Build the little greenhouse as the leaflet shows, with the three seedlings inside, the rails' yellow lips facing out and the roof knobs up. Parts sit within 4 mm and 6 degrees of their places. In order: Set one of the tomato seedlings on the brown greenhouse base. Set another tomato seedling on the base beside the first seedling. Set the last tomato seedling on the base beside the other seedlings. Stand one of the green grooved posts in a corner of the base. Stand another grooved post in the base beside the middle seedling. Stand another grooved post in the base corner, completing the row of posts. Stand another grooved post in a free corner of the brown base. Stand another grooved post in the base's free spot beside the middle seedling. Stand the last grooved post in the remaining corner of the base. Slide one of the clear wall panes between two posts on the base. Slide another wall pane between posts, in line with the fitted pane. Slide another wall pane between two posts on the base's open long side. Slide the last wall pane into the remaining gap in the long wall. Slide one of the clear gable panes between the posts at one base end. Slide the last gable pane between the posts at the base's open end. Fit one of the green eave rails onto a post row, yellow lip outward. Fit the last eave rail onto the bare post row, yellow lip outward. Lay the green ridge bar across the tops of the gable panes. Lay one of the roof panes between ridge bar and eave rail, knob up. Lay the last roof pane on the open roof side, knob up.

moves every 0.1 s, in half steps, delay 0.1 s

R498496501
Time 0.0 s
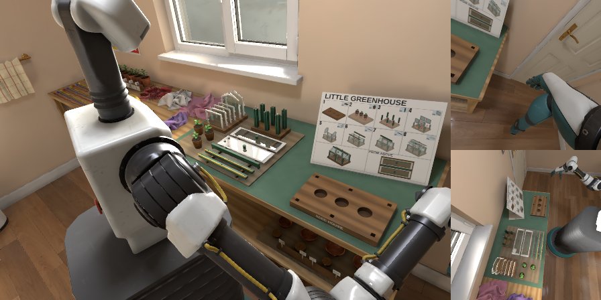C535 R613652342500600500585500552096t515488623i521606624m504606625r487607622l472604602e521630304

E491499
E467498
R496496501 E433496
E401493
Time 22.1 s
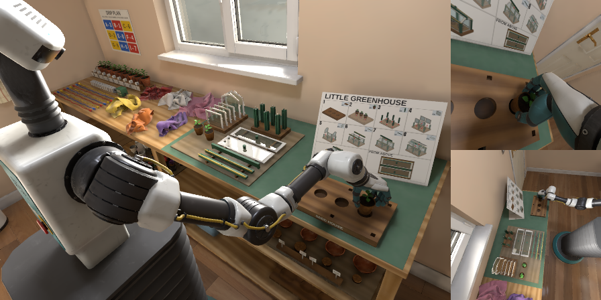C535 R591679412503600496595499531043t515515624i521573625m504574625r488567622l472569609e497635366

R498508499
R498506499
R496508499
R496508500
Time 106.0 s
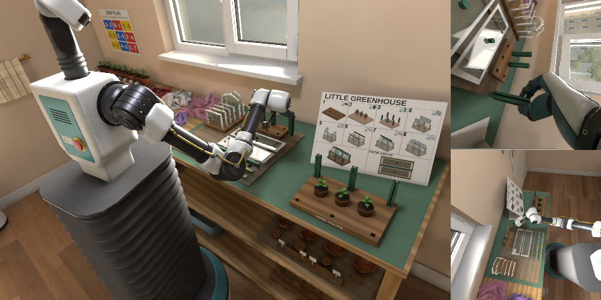C535 R551652517565570530458500591014t515531624i524559625m507560625r490543556l478542551e482641428

R504482404500532500500
R503482409500530500500
R502484419500526500500
R501486436500522500500
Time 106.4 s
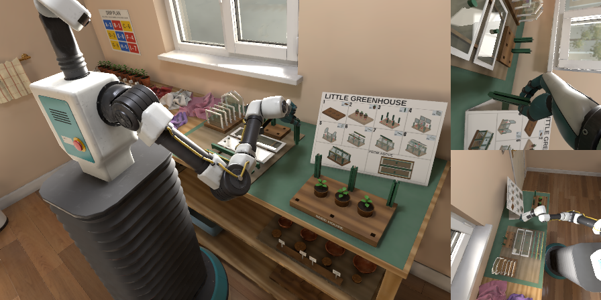C535 R553649494570570513481500598014t515531624i524559625m507560625r490543556l478542551e485635399

R500490461500514500500
R498494485
hold
hold
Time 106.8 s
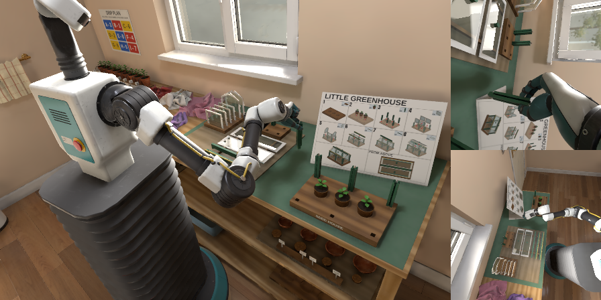C535 R553648489571570509487500599014t515531624i524559625m507560625r490543556l478542551e487630392

hold
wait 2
R499498502
hold
R499498502t502512496m499495498
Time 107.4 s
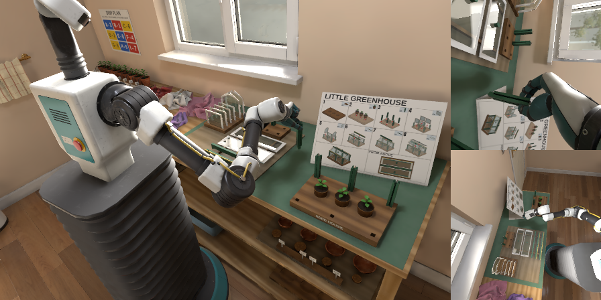C535 R553648489571570509488500599014t515531624i524559625m507560625r490543556l478542551e486630393

hold
hold
B499500499
B491501491
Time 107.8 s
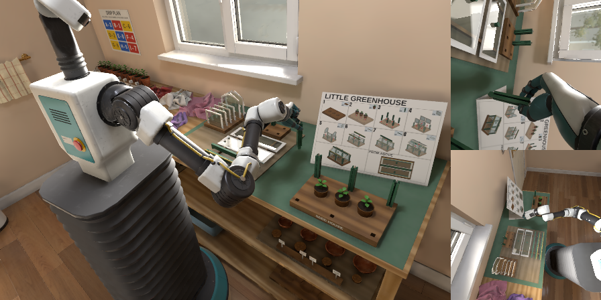C535 R553649489571570509488500599014t516531624i524560625m506560625r490543556l478542551e486630393

B476503478
B461505465
B452506457
B452506456
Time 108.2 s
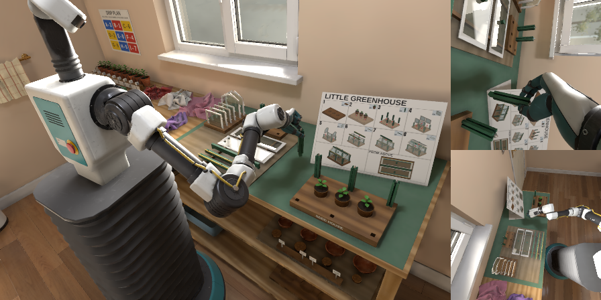C535 R551649473571570504494500600014t516531624i524560625m506560625r490543556l478542551e478629378

B459505462
B472503474
B489502489
hold
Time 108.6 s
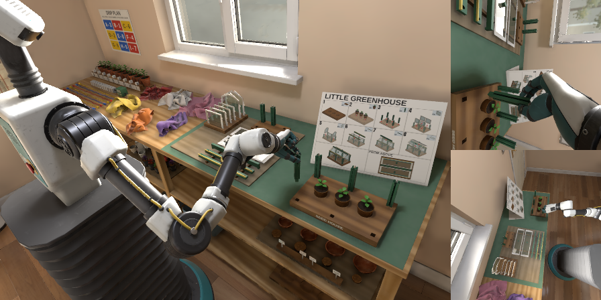C535 R539647438572570497505499600014t516531624i524560625m506560625r490543556l478542551e459631357

hold
hold
hold
hold
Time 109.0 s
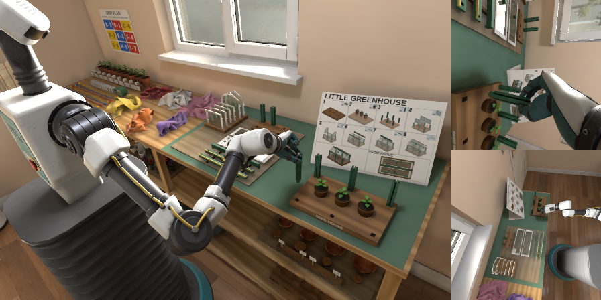C535 R542649440571570496505500600014t516531624i524560625m506560625r490543556l478542551e458631356

hold
hold
hold
hold
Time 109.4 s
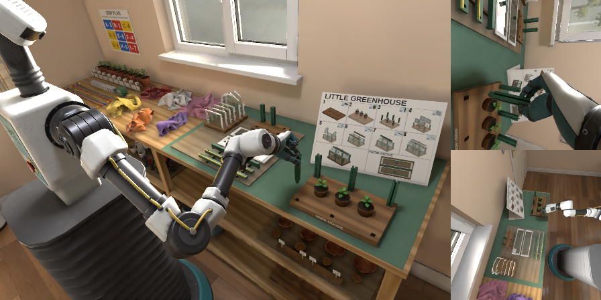C535 R541648439571570497505500600014t516531624i524560625m506560625r490543556l478542551e458630356

R501496498500502500500t500512497
R516498480500508500500
R536502460500514500500
R556508442500522500500
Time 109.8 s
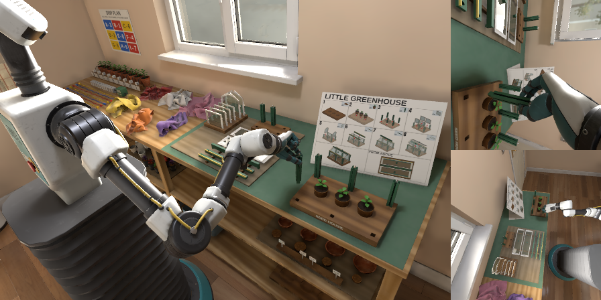C535 R543649436571570494509500600014t515531624i524560625m506560625r490543556l478542551e460628354

R567508431498526499500
R571508424498530499500
R571508424500530500500
R573508425501530498500
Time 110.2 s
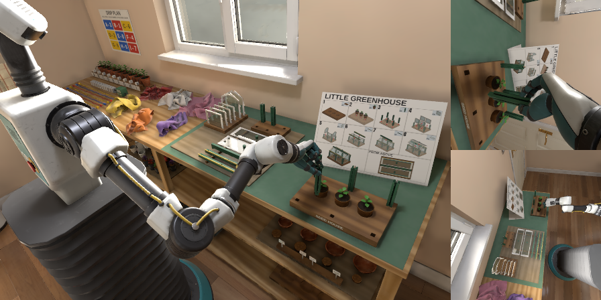C535 R558651420568570480528500596014t515531624i524560625m506560625r490543556l478542551e463623352

R574508423499530497500
R571508426498530499500
R573508425498530499500
R573508425498528499500
